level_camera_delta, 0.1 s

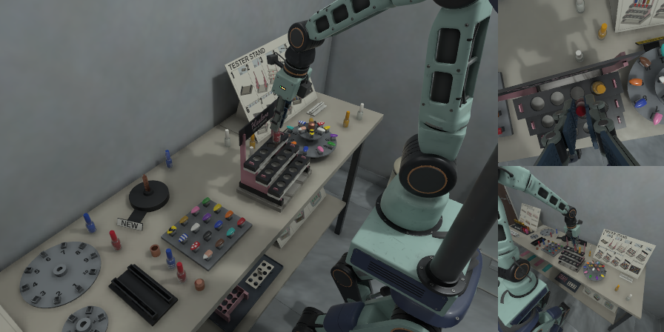R 83 584 877, -18 97 15, 55 -2 83, 13. Base. Camera 796, 0 65 76, 100 0 0

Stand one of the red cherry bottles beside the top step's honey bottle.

R484505504500500501495 B500500500
